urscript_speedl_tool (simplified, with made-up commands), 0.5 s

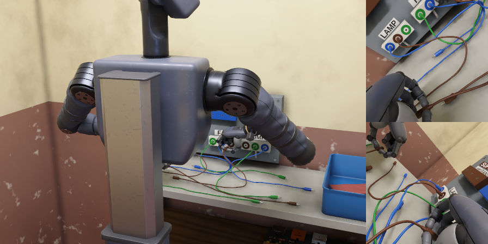R 165 592 1583, -25 92 29, -85 -35 39, 0, tips 19 37 105, 19 56 107, 6 45 62, -10 43 56, -22 42 51. L -75 625 1487, -7 100 6, -41 3 -91, 0, tips 18 -37 105, 19 -57 107, 7 -45 63, -10 -43 56, -22 -42 51. Base. Camera 673, 0 28 96, 100 2 0

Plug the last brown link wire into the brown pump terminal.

right: speedl(in_tool([-0.042, 0.004, 0.010, 0.02, 0.00, -0.01]), a=5)
right: rq_move(255)
right: set_thumb([0.000, 0.000, 0.000])
right: set_index([0.000, 0.000, 0.000])
right: set_middle([0.000, 0.000, 0.000])
right: set_ring([0.000, 0.000, 0.000])
right: set_little([0.000, 0.000, 0.000])
left: speedl(in_tool([0.000, 0.000, 0.000, 0.00, 0.00, 0.00]), a=5)
left: rq_move(255)
left: set_thumb([0.000, 0.000, 0.000])
left: set_index([0.000, 0.000, 0.000])
left: set_middle([0.000, 0.000, 0.000])
left: set_ring([0.000, 0.000, 0.000])
left: set_little([0.000, 0.000, 0.000])
set_base([0.000, 0.000, 0.000])
